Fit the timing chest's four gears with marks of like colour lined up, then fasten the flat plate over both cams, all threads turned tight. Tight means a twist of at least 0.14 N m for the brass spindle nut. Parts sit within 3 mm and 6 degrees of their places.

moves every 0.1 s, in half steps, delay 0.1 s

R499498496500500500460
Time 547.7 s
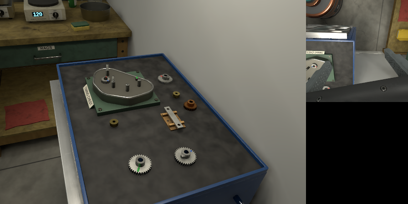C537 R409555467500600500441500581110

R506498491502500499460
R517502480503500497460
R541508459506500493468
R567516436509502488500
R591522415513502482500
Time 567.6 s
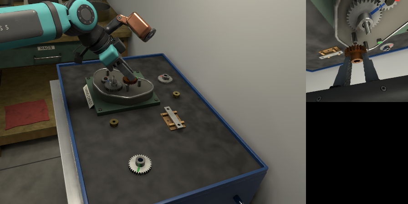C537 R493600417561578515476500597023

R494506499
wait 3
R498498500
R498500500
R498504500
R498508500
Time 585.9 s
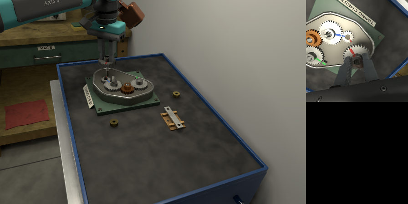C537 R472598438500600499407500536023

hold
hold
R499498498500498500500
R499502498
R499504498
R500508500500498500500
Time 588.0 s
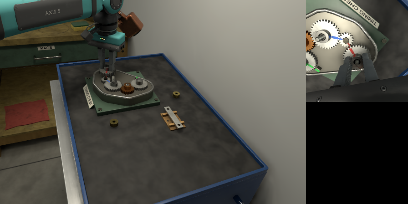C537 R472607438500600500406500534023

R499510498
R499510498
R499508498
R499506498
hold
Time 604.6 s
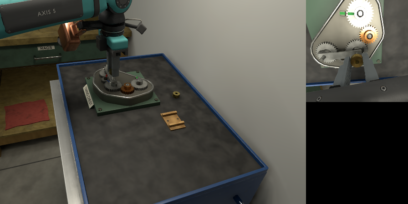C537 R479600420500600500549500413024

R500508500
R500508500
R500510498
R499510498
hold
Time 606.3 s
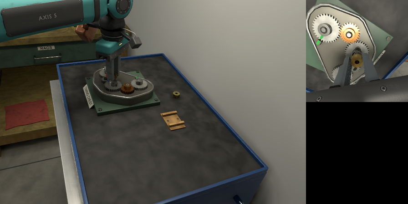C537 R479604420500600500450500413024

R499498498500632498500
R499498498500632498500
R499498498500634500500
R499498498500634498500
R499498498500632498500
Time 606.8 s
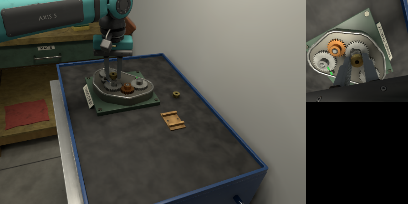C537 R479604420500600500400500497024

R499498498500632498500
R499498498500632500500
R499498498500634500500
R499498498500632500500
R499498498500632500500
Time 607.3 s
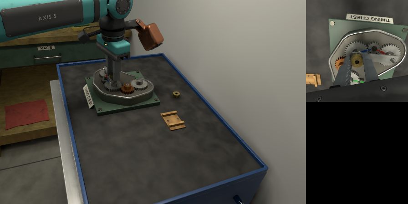C537 R479604420500600500436500577024

R499498498500632500500
R499498498500634500500
R499498498500634500500
R499498498500632500500
R499498498500632500500
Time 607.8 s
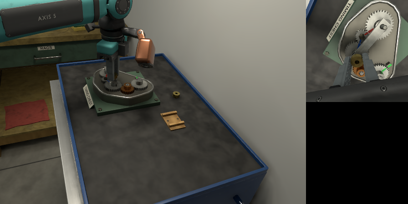C537 R479604420500600500542500591024

R499498498500632500500
R499498498500632500500
R499498498500632500500
R499498498500576500500
R499498498500490500500
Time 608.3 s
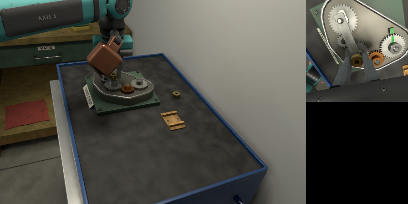C537 R479604420500600500599500513024

R499498498500414500510
R499498498500378500509
R499498498500368500500
R499498498500366500500
R499498498500366500500
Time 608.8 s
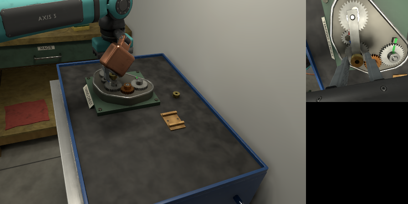C537 R479604420500600500582500557033

R499498498500368498500
R499498498500368498500
R499498498500368498500
R499498498500368500500
R498498500500368500500
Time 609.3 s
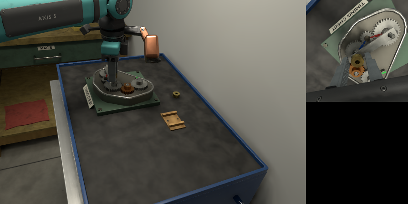C537 R479604420500600500495500600033

R498498500500368500500
R499498498502366500500
R500498498502366500500
R500498498500368500500
R500498500500368500500
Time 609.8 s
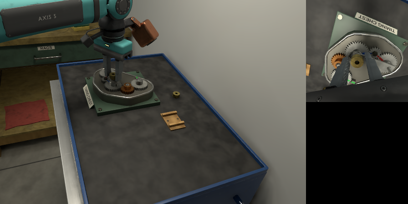C537 R479604420500600500412500548033

R498498500500368500500
R499496498500368500500
R499496498500368500500
R499498498500368500500
R499498498500366502500
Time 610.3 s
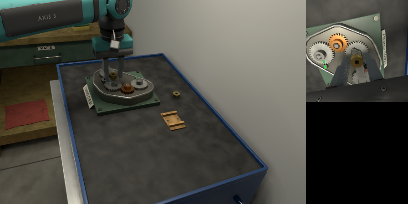C537 R479604420501600500413500451033

R499498498500366502500
R499498498500368500500
R498498500500368500500
R498498500500368500500
R500498500500380500500
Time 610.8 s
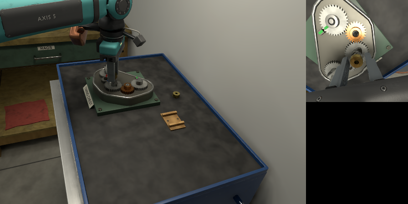C537 R479604420500600500496500400033

R500498498500422500500
R499498498498464500500
hold
hold
R499498498500500500500
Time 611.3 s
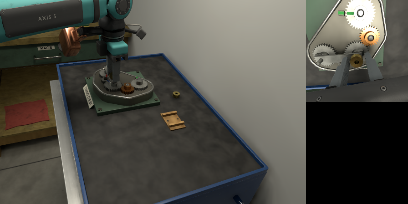C537 R479604420500600500549500413033

hold
hold
R498498500500546500467
R498498500500590500500
R498498500500624500500
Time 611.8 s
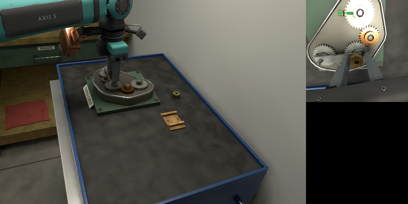C537 R479604420500600500544500410031

R500498498502632500500
R500498498502634500500
R500498498500632500500
R499498498500632500500
R499498498500632498500
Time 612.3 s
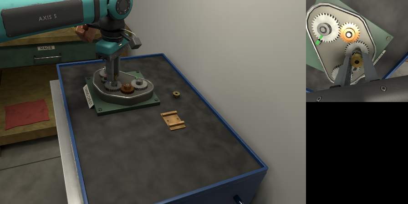C537 R479604420500600500450499413023

R499498498500634498500
R499498498500634498500
R499498496500632500500
R499498496500632500500
R499498496500632500500
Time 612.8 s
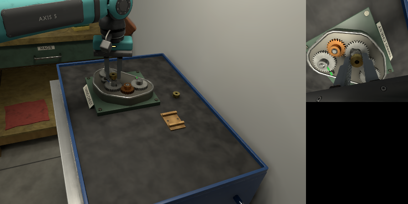C537 R479604420500600500400500497023

R499498496500632500500
R499498498500632500500
R499498498500634500500
R499498498500634500500
R499498498500632500500
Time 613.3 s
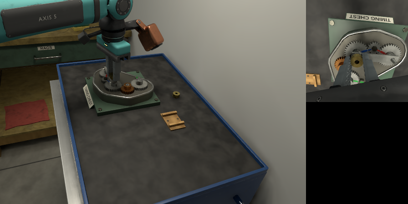C537 R479604420500600500444500583023

R499498498500632500500
R499498498500632500500
R499498498500632500500
R499498498500632500500
R499498498500634502500
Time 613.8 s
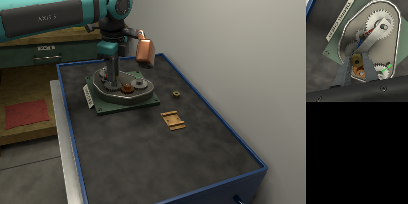C537 R479604420500600500541500591023

R499498498500634502500
R499498498500632500500
R499498498500632500500
R499498498500576500500
R499498498500490500500
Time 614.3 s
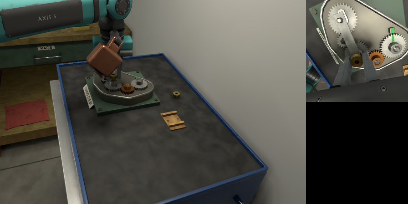C537 R479604420500600500599500513023

R499496498500414500510
R499496498500378500500
R499498498500368500500
R498498500500366500500
R498498500500366500500
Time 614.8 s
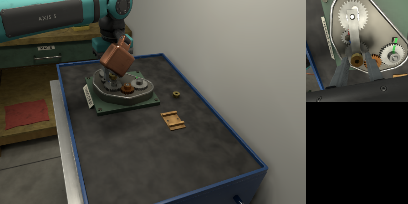C537 R479604420500600500582500557033

R498498500500368500500
R499498498500368500500
R499498498500368498500
R499498498502368499500
R499498498502368500500
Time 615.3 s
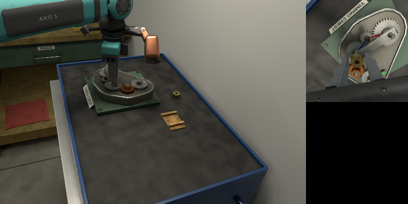C537 R479604420500600499495501600033

R499498498500368500500
R500498500500366500500
R498496500500366500500
R499496498500368500500
R499498498502368500500
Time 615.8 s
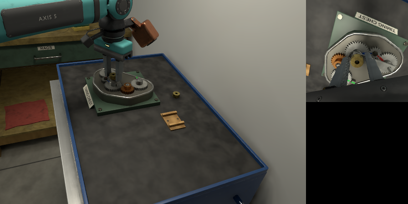C537 R479604420500600499412500548033

R499498498502368500500
R499498498500368500500
R499498498500368500500
R498498500500368500500
R500498500500366500500
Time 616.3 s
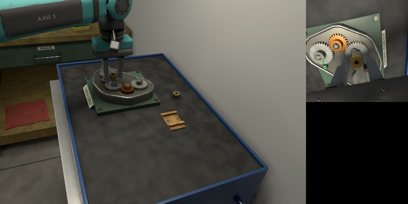C537 R479604420500600500413500451033

R500498498500366500500
R500498498500368500500
R499498498500368500500
R498498500498368500500
R498498500498380500500
